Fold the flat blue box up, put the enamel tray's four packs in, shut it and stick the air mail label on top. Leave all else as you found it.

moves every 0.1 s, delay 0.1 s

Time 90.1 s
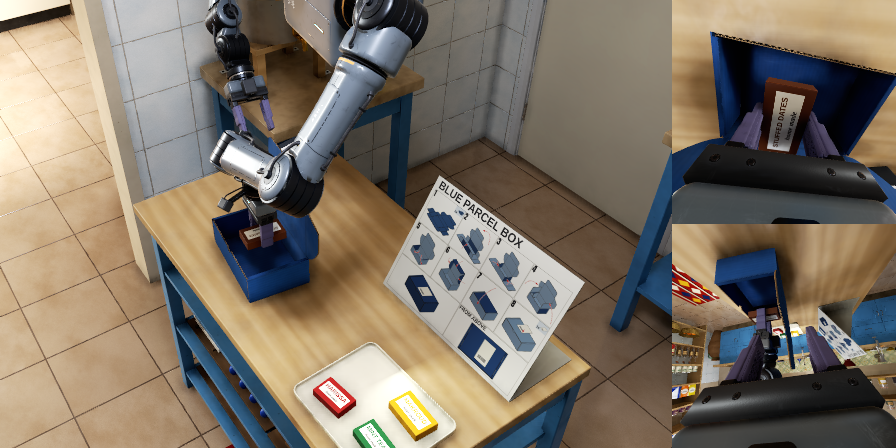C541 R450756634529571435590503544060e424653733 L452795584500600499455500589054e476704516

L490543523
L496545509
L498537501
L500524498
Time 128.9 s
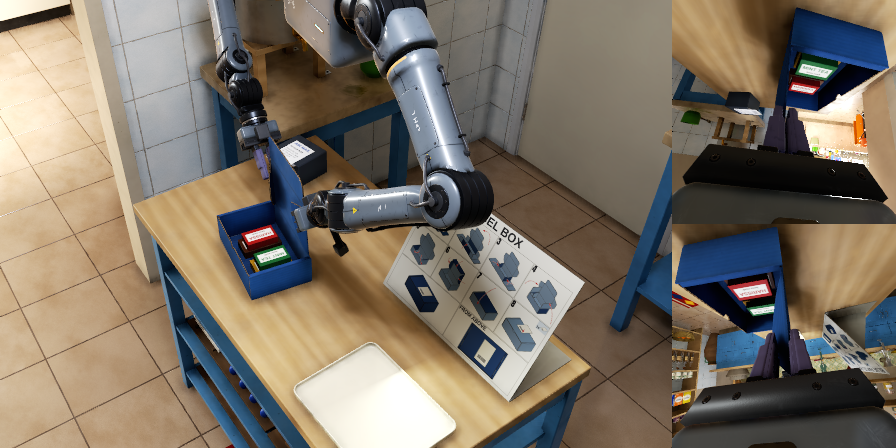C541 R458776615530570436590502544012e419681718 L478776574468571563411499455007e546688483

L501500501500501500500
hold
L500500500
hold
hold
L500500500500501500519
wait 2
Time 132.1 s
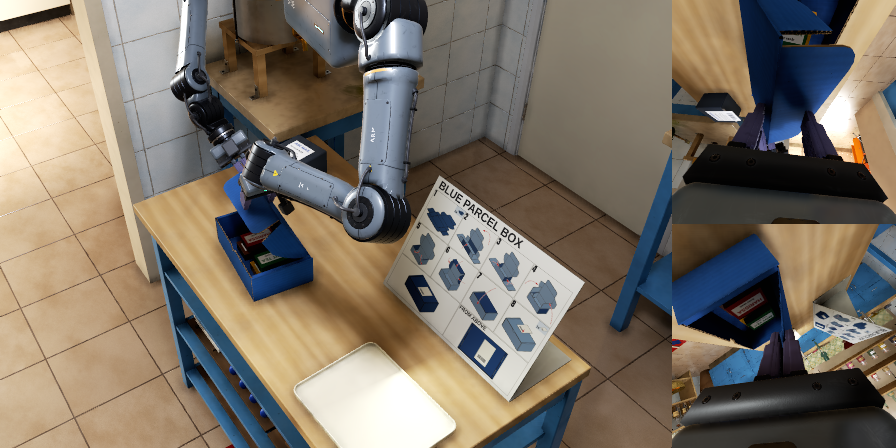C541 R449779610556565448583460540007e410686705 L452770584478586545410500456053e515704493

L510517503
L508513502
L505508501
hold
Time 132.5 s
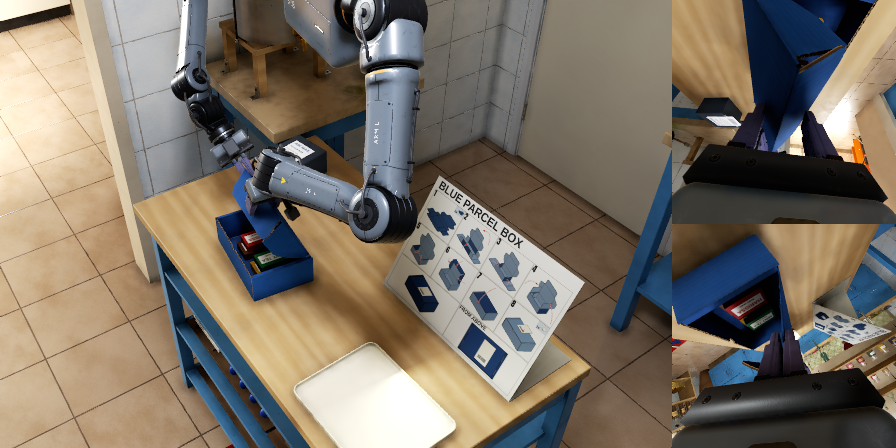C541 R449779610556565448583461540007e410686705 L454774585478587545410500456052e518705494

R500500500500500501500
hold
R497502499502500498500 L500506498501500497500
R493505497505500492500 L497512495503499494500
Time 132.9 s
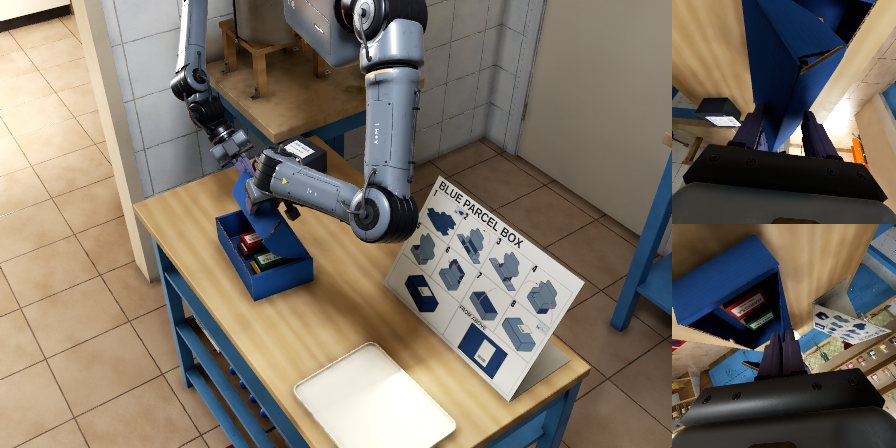C541 R449779610556565448582460540007e410686705 L454774585478587545411500455052e518705494

R489509495508500486500 L493517493505499490500
R486513494510500482500 L491522492506500487500
R486516493511500480500e487515454 L490524492507500485500
R487518494512500479500 L491526493507500484500
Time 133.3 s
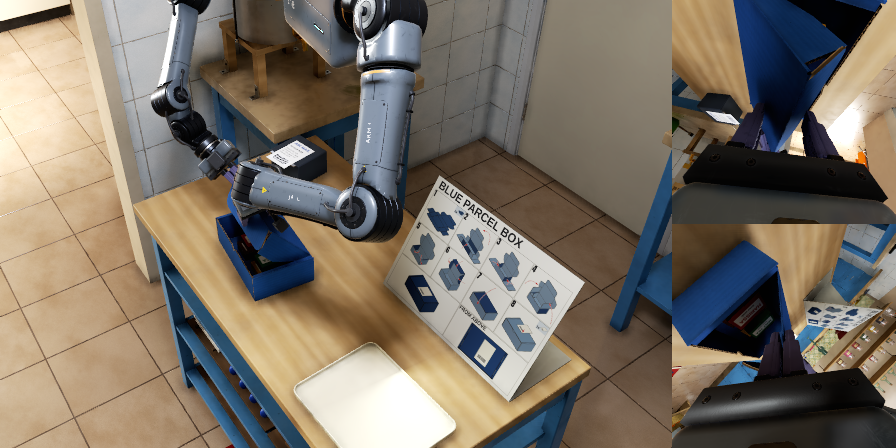C541 R444783608572554456569436534007e407691694 L449780582490585552412517455054e512706496

R489518495511500481500 L494525494507500485500
R492517496510499484500 L496523495506500486500
R494514497508499487500 L498520497505501488500
R495512498506500490500 L499516498504501492500
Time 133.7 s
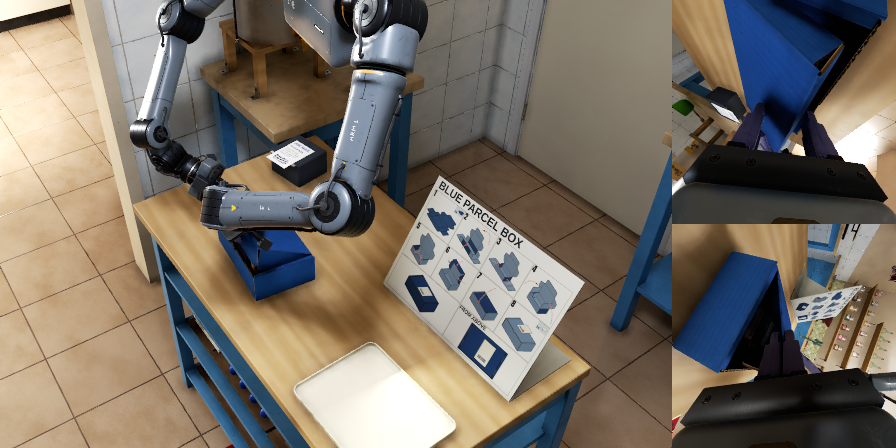C541 R440789606586536463545414522007e404698669 L446789580509579561419541458053e500708502

R496509498504500494517 L499512498502500495513
R498505499502499499500 L498509497
R492500502 L498507497499500501500
R480495508 L498506497498500504500
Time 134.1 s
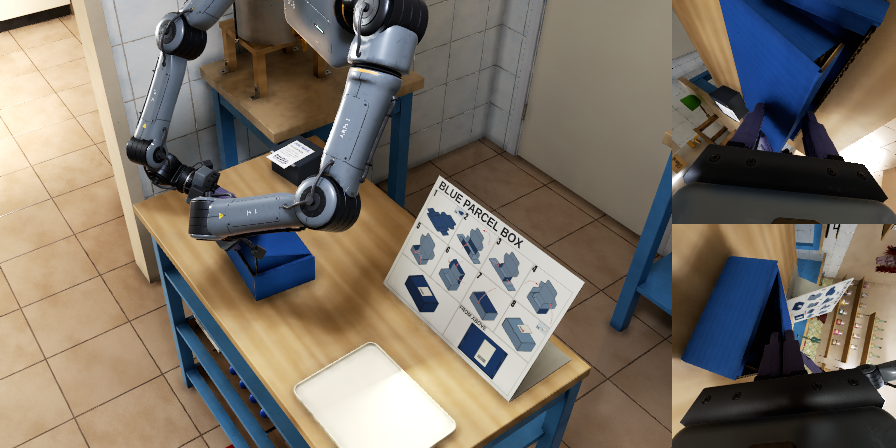C541 R439792605589530465537409517007e406701653 L444793580514576564422548460054e494708506

R466489515 L500505497497500506500
R459486520 L499503499495500509500
R468488529499497502500 L499504499493500512500
R488492541499491505500 L498505498492500516500
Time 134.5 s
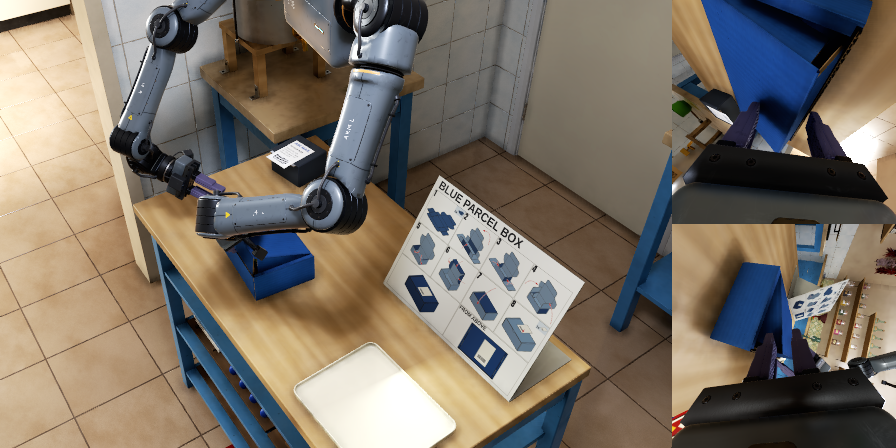C541 R424787612589531466539410518024e402696652 L443794579506580559418538458066e497708504

R508497551499487507526 L498507498491500518500
R520501552499485508500 L499509499491500518500
R526503551499484509500 L499509499492500516500
R527503550498484509500 L498509499494500512500
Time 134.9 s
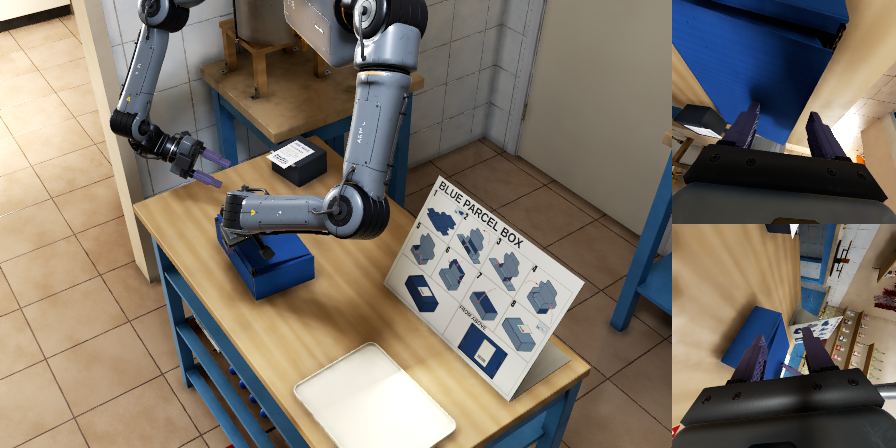C541 R427786631590539480543414526050e396688664 L442796578488586550412514455066e506709501

R525503550498484509500 L498508498496500508500
R524503550499484509500 L498507498
R522502544499486508500 L499505499
R518502534499489506500e500489518
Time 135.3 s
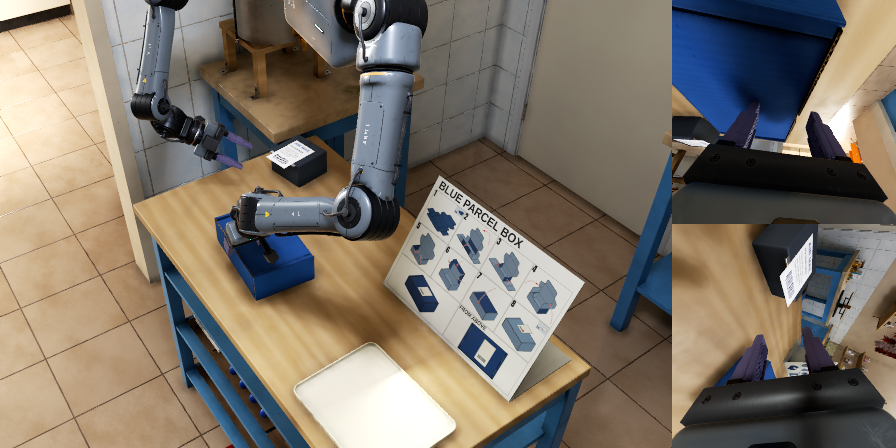C541 R439788655585553502547422540050e395682681 L442799578478587545411501455067e511710501

R511501522500493504500
R504500509
R500500502500499500500
R500500500
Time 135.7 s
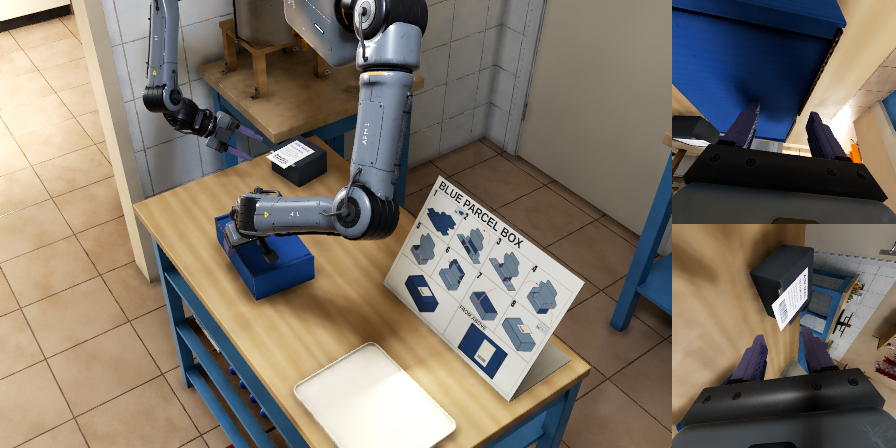C541 R443788663582557509548424545050e395679686 L442799578479587545411502455067e510709501

hold
R511507503 L499499499
R530519506500501500500 L499491499
R539524507 L509485495498500500481e506493489
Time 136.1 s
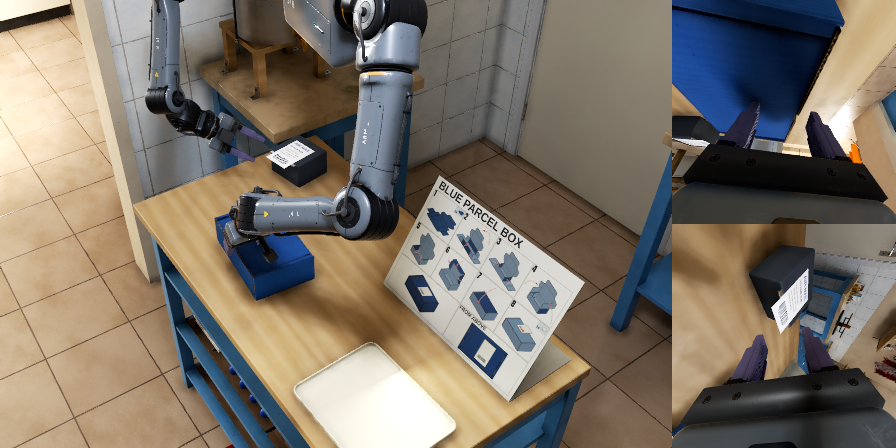C541 R447790664582557509547424545050e396680686 L441798578478587545411501455066e511709501

R532520505 L527486489495499498500e515490484
R518512502500500500460 L538489484492499497500e522488483
R508505501500500500460 L541490484492499496500e523488484
R501501501500500500460 L540490484492499495500
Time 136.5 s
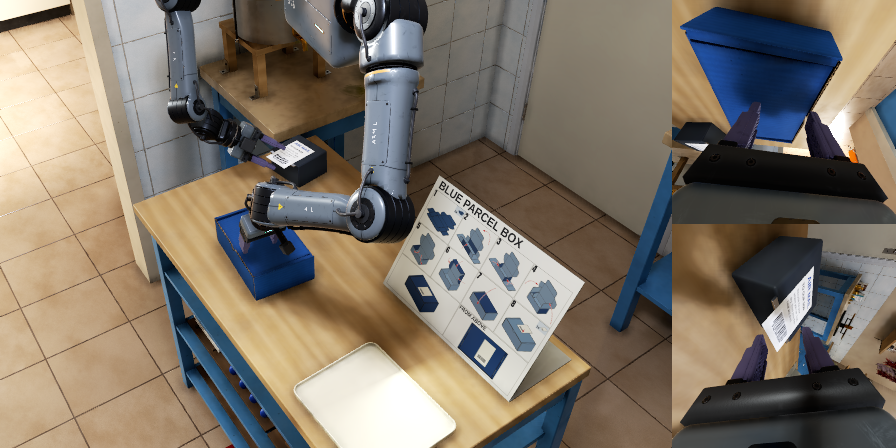C541 R459798666582556509547424545050e401687687 L454792573481591537411500454057e516706495

L541490484492499495500
R500499500500500500461 L531492487494499497500
L515497494
hold
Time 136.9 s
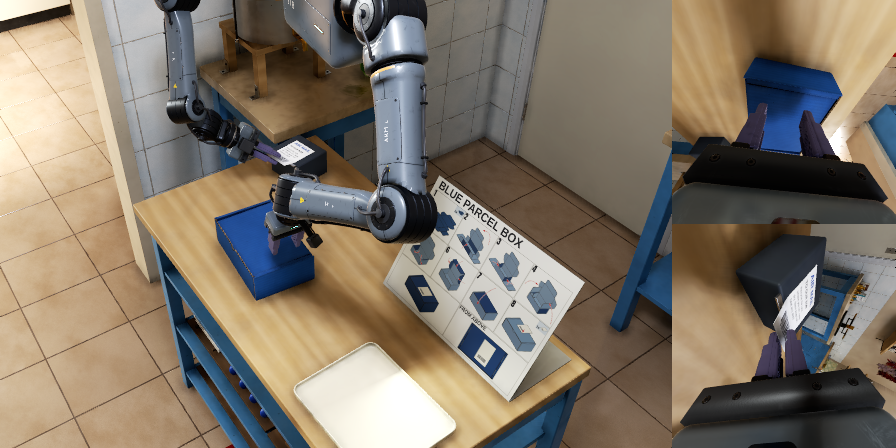C541 R457798665582557508548425545005e401687687 L468788566485595527412500452047e525700489

L502501502500500499500
hold
hold
hold
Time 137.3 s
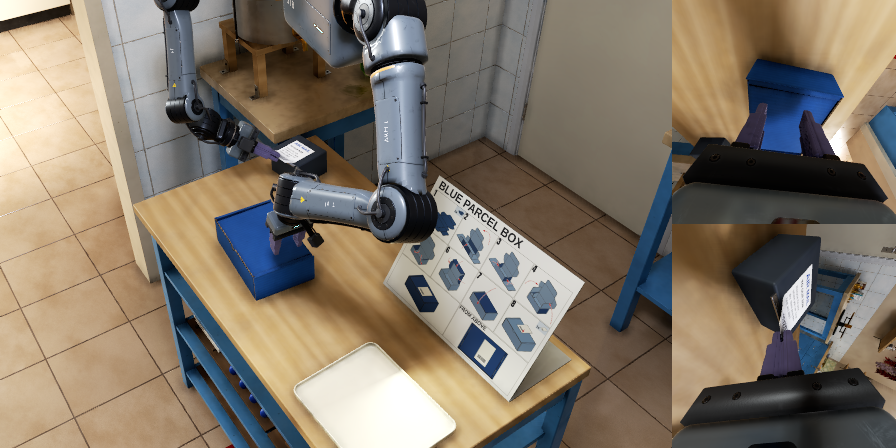C541 R458796665583556509547423544002e400687687 L468789566485595527412500452047e526700489

hold
hold
L503500501
hold
hold
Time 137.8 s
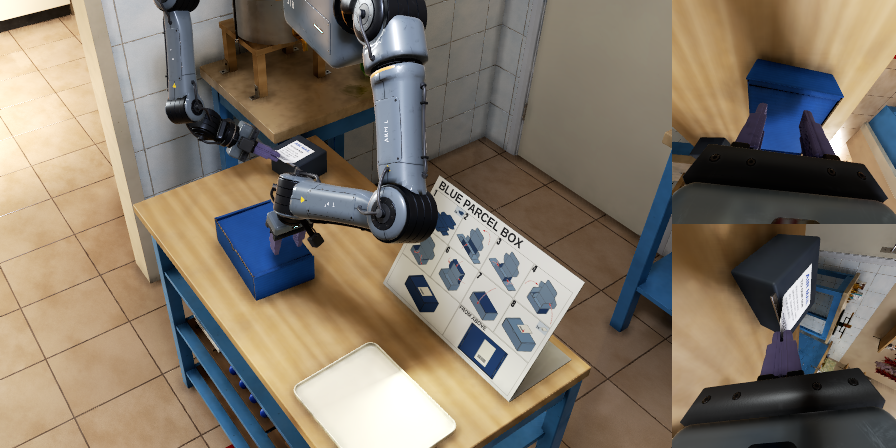C541 R458796665583555509546423544002e400687686 L469789566485595527412500452047e526700489

hold
R503503503
R501500501
R499496499
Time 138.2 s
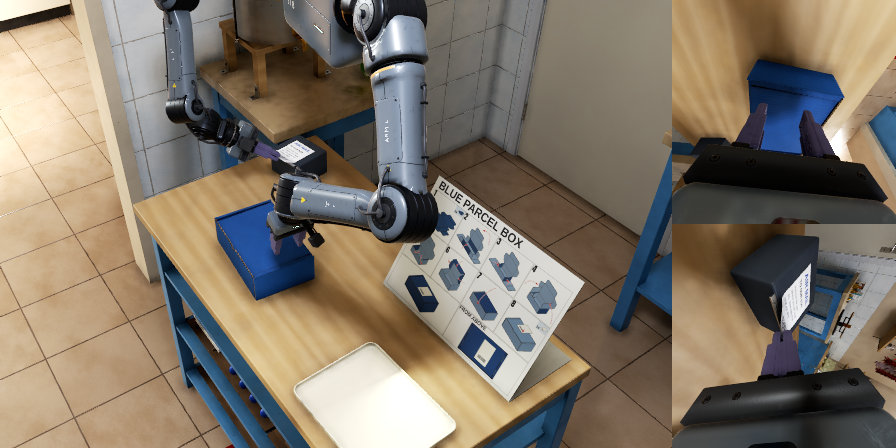C541 R458796665583555509546423544001e400687687 L469789566486595527412500452047e526700489

R495491495
R489480489
R484469485
R486458486
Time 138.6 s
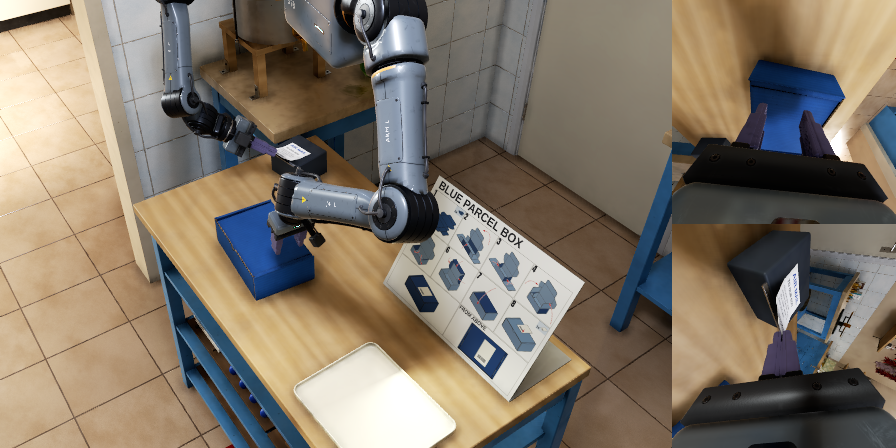C541 R455789662582556509547424545000e399684689 L469789566486595527412500452047e526700489

R490451484e490470513
R493461469e490481498
R496478453500501500500e490497480
R499493442500503499500
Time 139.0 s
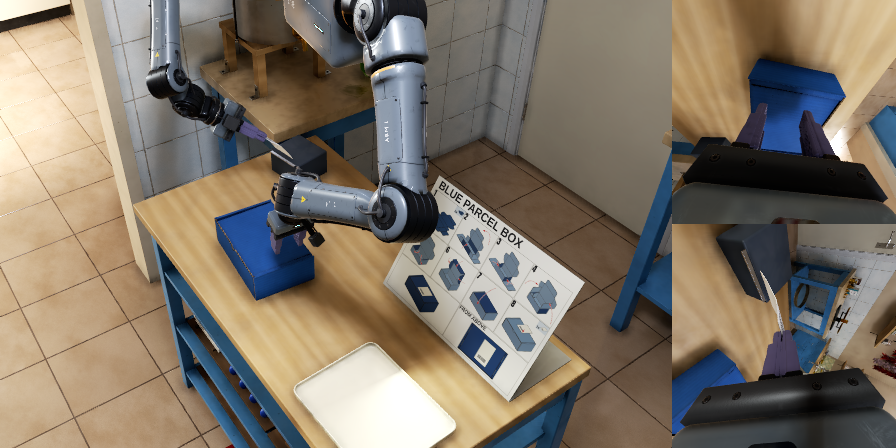C541 R451772651582557509548424545000e395673692 L469789567485595528412500452047e526700489

R500501439500506499500
R501503439500507500500
R501504439500508500500
R500504438499508500500
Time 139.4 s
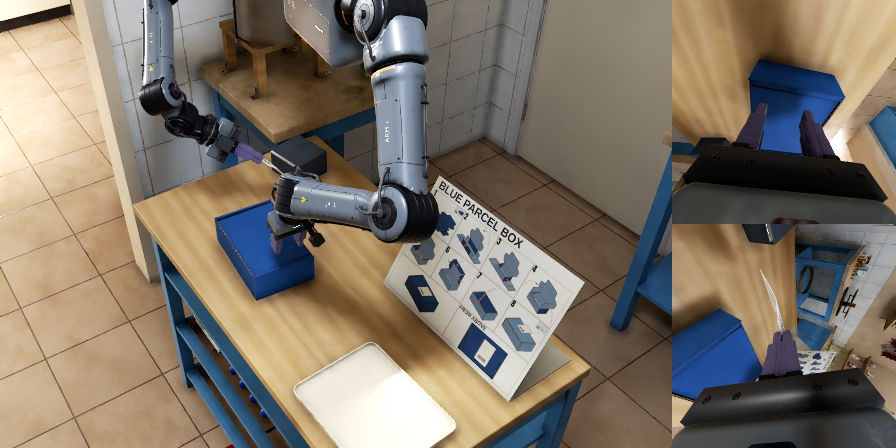C541 R451772625582557502551424540000e392678678 L469789567486595527412501452047e526700489

R500504439500508500500e502512464
R500504439500507500500
R500504441499507500500
R501503449499507500500
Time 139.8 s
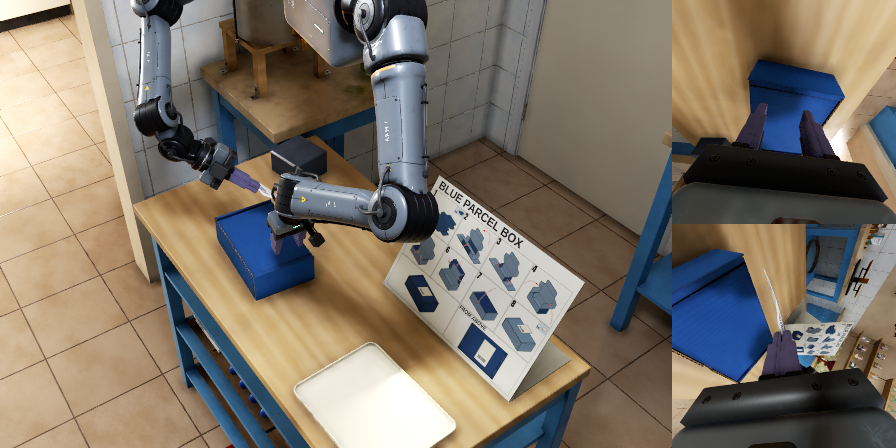C541 R451774598582556493555424534000e393684662 L469789567486595527412500452047e526700489

R500502463500505501500
R499501480500503501500
hold
hold
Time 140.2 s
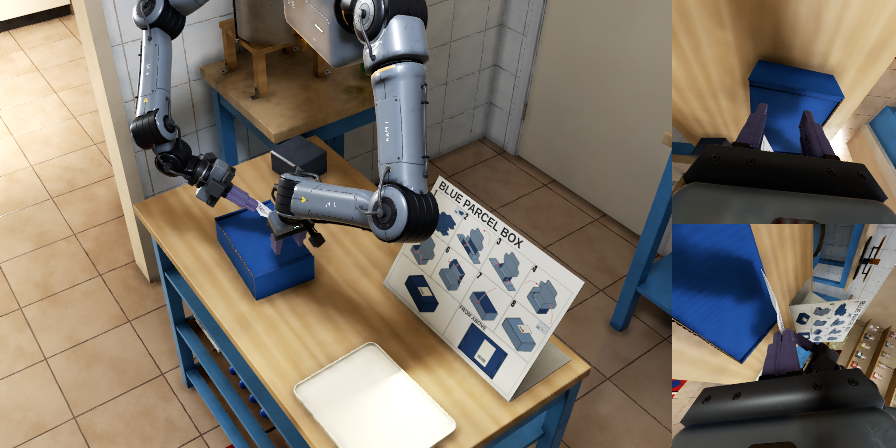C541 R451774584582557488557424531000e396687652 L469789566486595527412500452047e526700489

hold
R500506500
R500512500
R501512500
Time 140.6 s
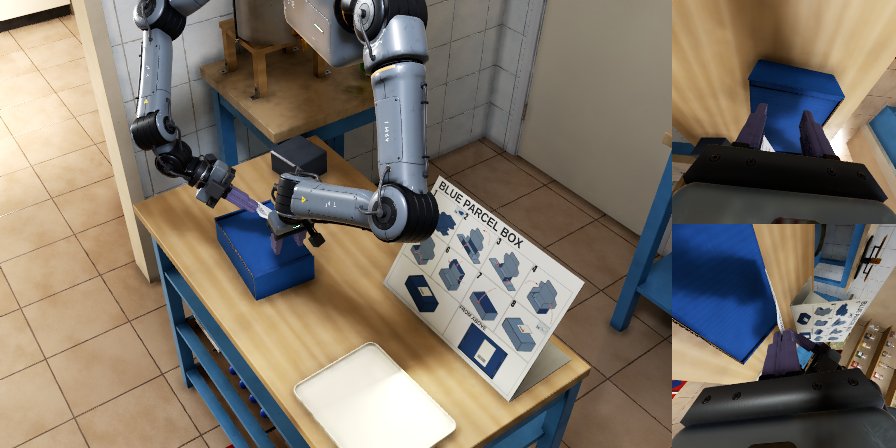C541 R450776584581557487558424531000e396688652 L469789567486595527412500452047e526700489

R499509499
R494511497
R490515494
R489518493
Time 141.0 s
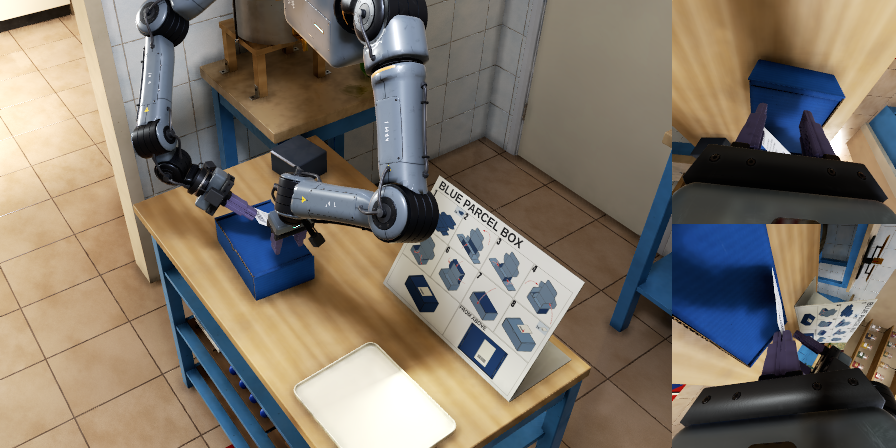C541 R449781583581557487557424531000e398690649 L469789567486595527412500452047e526700489

R488521494
R490522495
R493521496
R496518497
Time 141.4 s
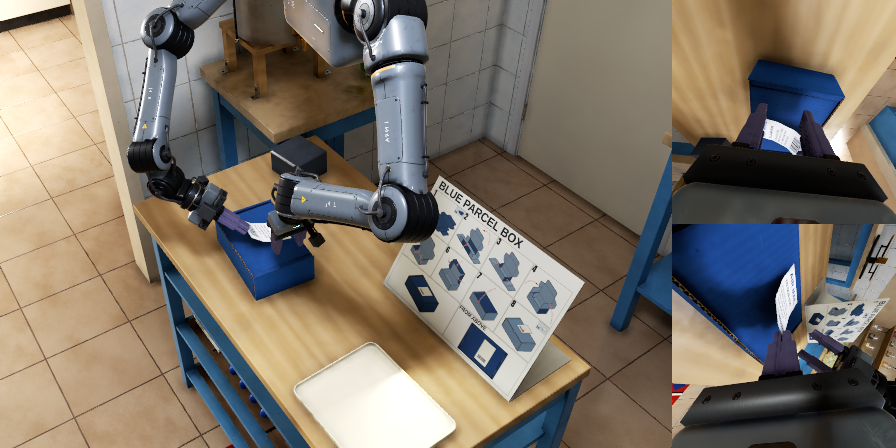C541 R444790581582556487557424531000e402692640 L469789567486595527412500452047e526700489

R497513498500500500514
R498506499
R498501499
R498498499
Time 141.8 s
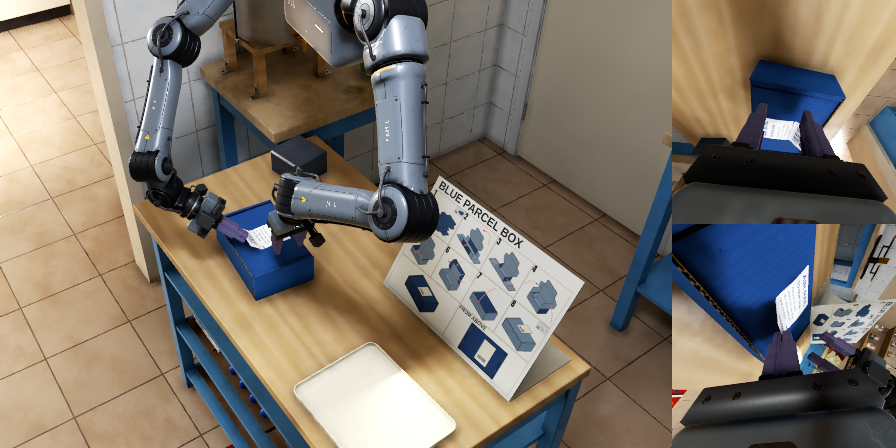C541 R444795580582556487557424531000e406695634 L469789567486595527412501452047e526700489

hold
L500500500
hold
hold
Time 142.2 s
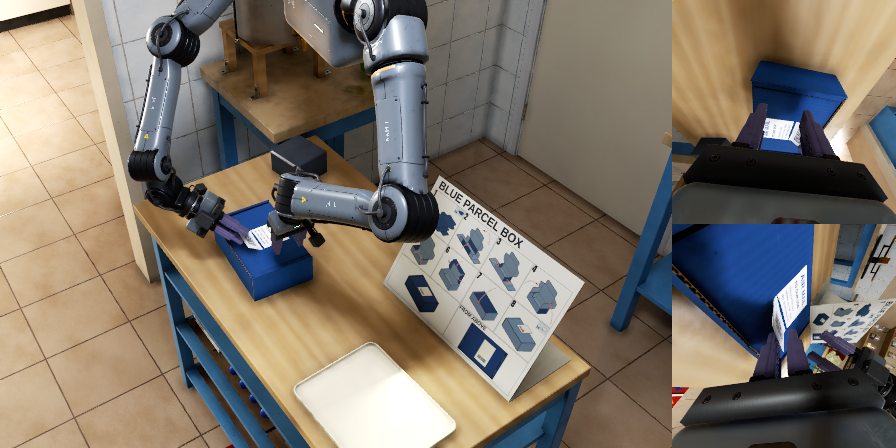C541 R443794580582556487557424531014e406694634 L469789567486595527412501452047e526700489

hold
hold
R492496496
R483490493500500501500 L499500502499500500500
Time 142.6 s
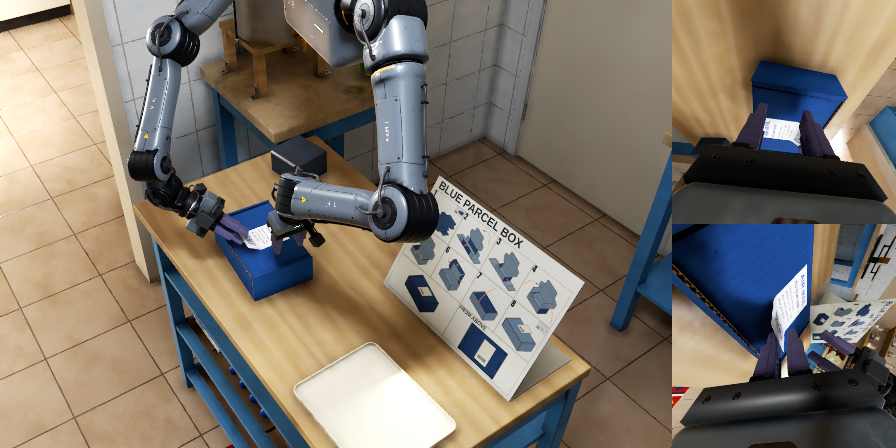C541 R443794580582556487557424531014e406694634 L469789567486595527412501452047e526700489

R474480497497500506500 L492502513495500498500
R471473508494500510540e467475540 L485503527492500495500
R470476528494500513540e468474558 L480503536491500494500
R476482541493500513540e476478567 L481504534489500494500
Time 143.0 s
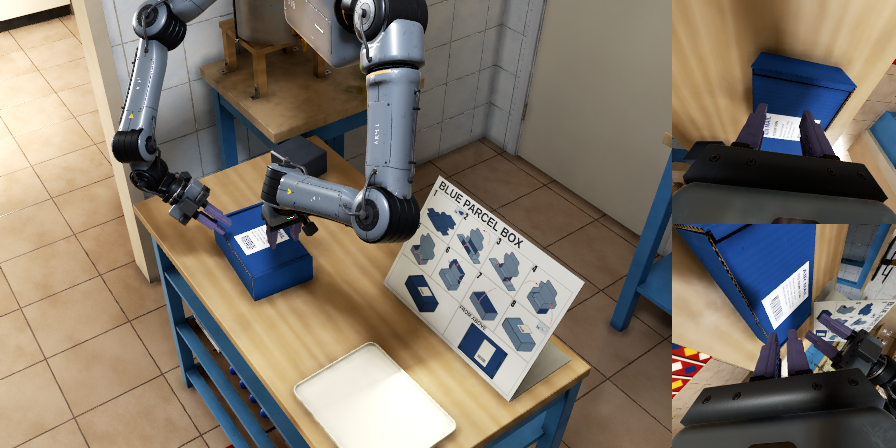C541 R431785581575564484565433535014e398687641 L465790574490598520412501452047e519706496

R481487546493500512540 L484509531489500494500
R481487548493500512540 L484514530490500495500
R480487547492500512500 L488515522491500496500
R480487547492500513500 L493514514493500496500
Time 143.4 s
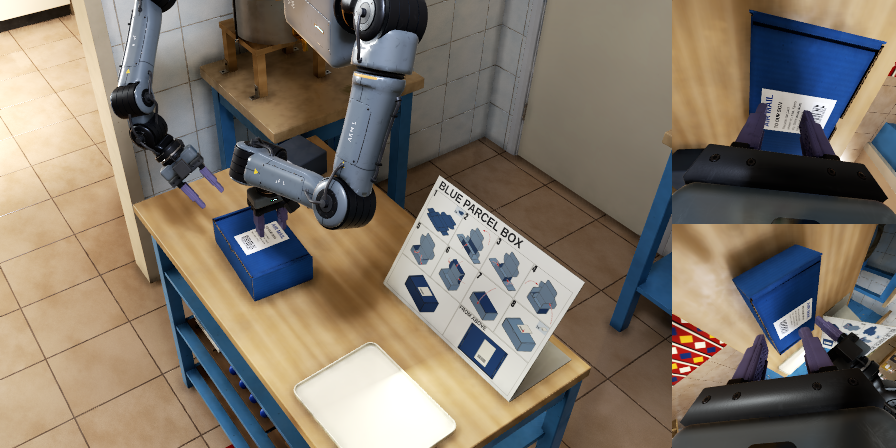C541 R423780599563574478575448541048e391678670 L458793586497600506412500452047e501717517

R480488547493500513500 L498514506
R480488545494500512500e511474552 L499513501
R485490535495500509500 L500511499
R489493524496499506500 L500508500500500501500
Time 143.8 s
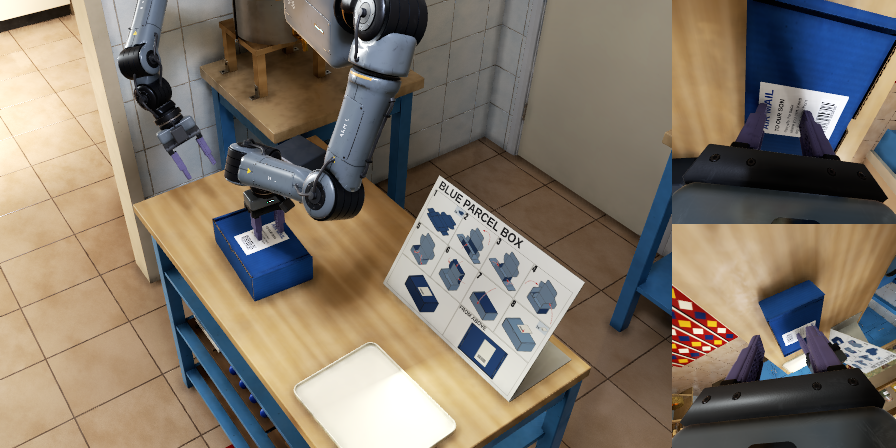C541 R414773621546583468584471545060e394667696 L456800590501600500412501452047e496718525

R494497513498499503500 L500507500500500499500
R498499505 L500508500501500497500
L500507500502499496500
L500506500503499496500
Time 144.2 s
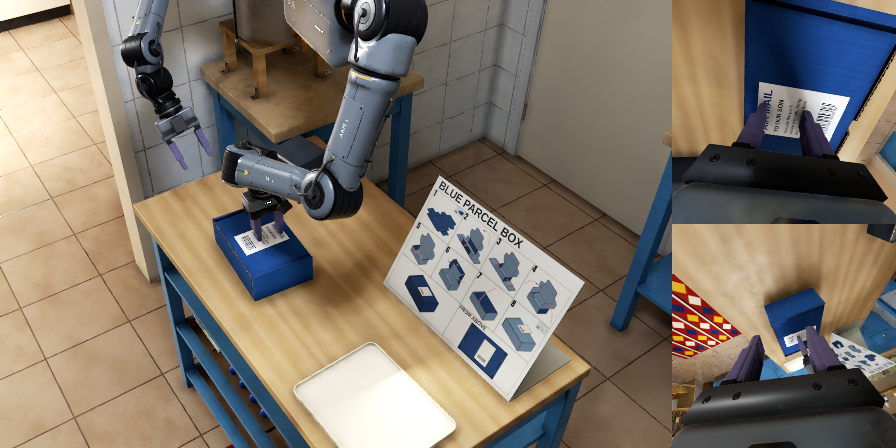C541 R412772626543584466585476547060e397663703 L456800590504600502412504452046e496718526

L498500499501500498500
L495493497499500501500
L487491493498500504500
L483494490498500505500
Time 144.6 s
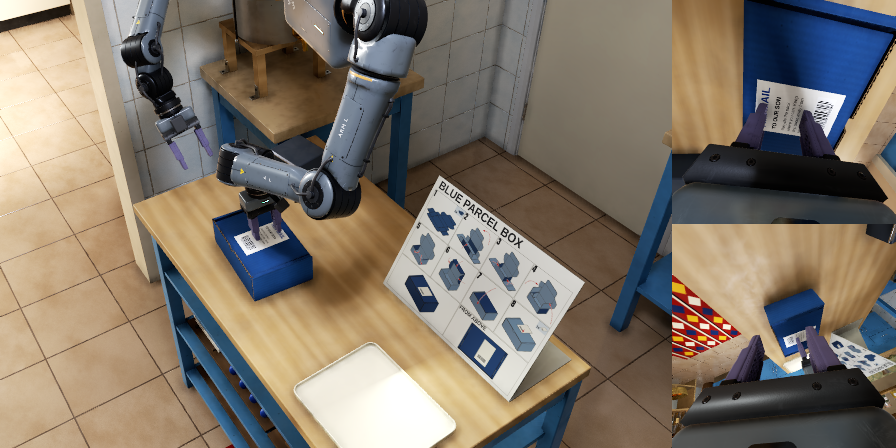C541 R412772626543584466585475547060e397664704 L455798589504600502412505452047e495718527

L487503492498500503500
L495511497499500501500
L499512500
L500509499
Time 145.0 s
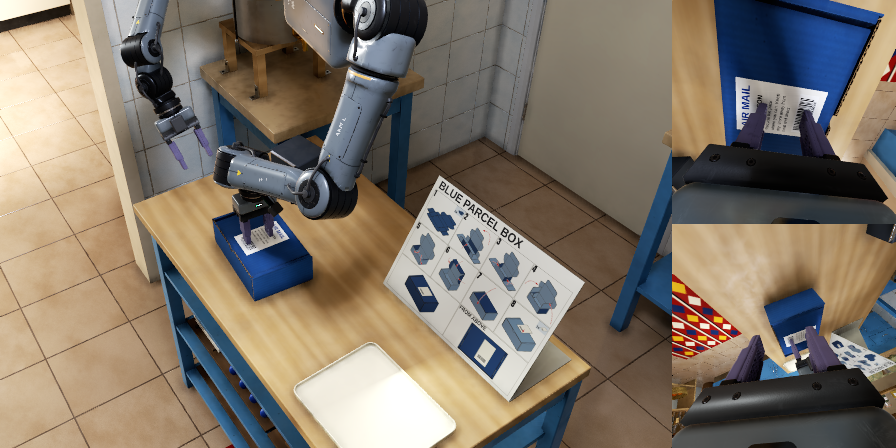C541 R411772626543584466585475547060e397663703 L450800586500600500412500452047e493717525

L500507499501500499500
L500508499501500497500
L500507499502500496500
L501507500503500495500
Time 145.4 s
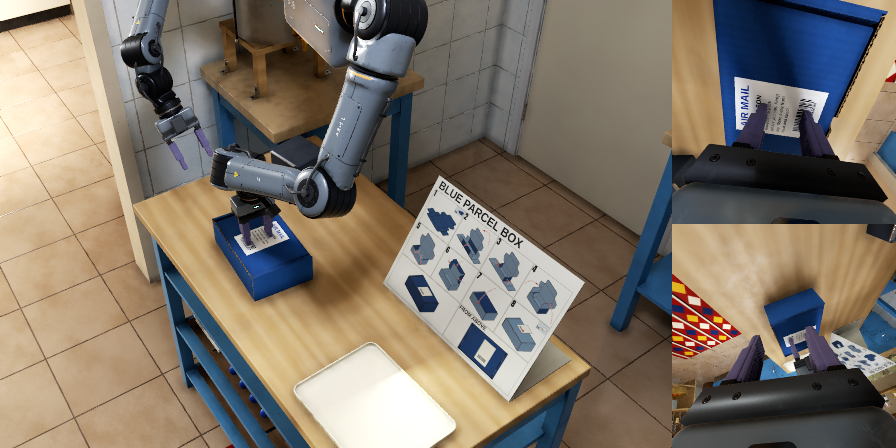C541 R412772626543584466585475547060e397663703 L450800586504600502412505452046e492717526

hold
hold
hold
hold
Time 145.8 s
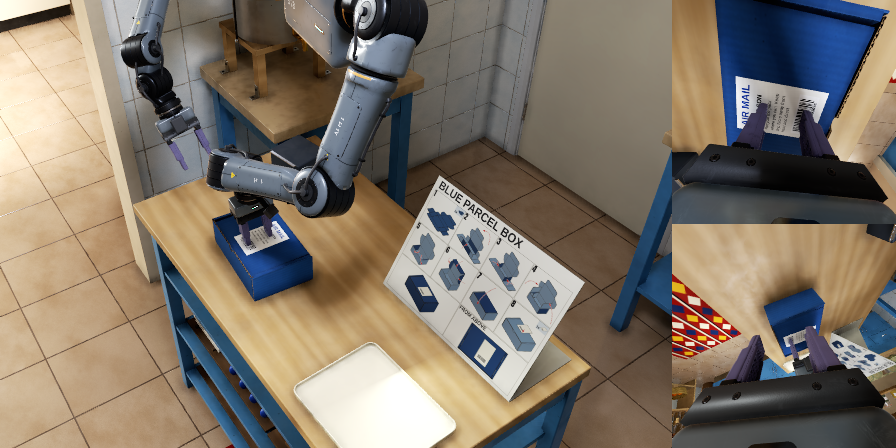C541 R412772626543584466585475547060e397663703 L450800586506600504412507452046e491717526

hold
R499499501
R498499502
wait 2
R500499500
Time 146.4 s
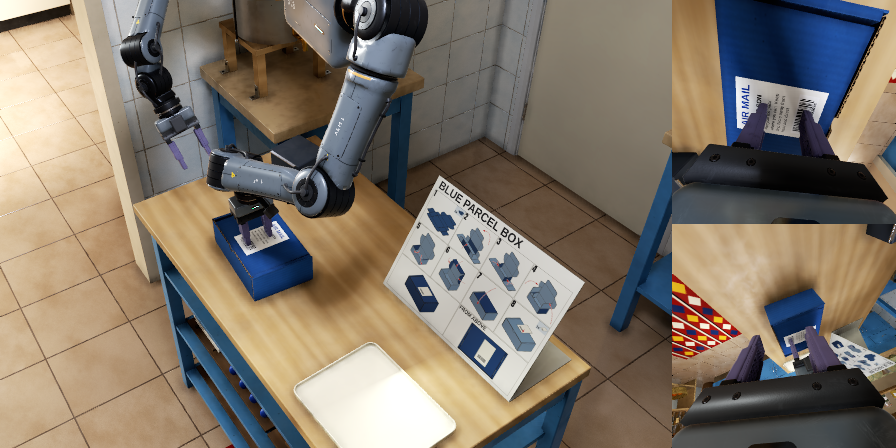C541 R411772626543584466585475547060e397663704 L450800586506600504412507452046e491717526

L501507500
L501500500
L501491499502499499514
R500500500 L502473494507499503500e509494477
L504461486512500508500e518486452
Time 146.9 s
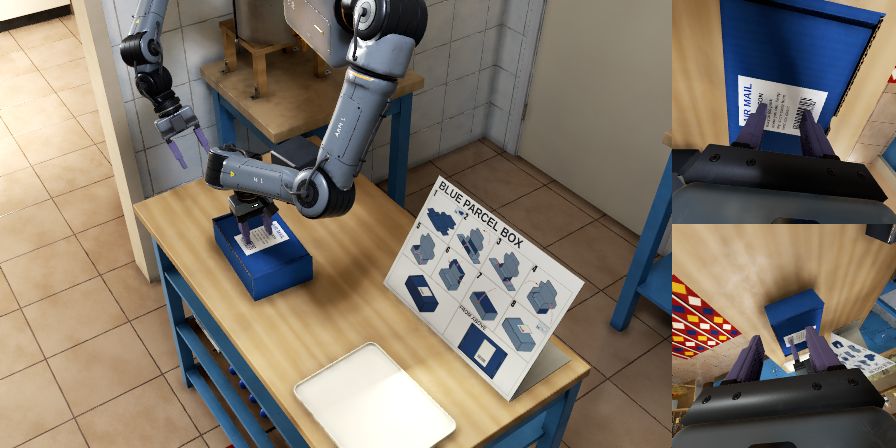C541 R411772627543584466585475547060e397663704 L450797586506600506413508452047e492717525

L509467472514500511500e537480438
L514479462515499511500e561478439
L517485456515499511500e571473445
L516487454515499511500
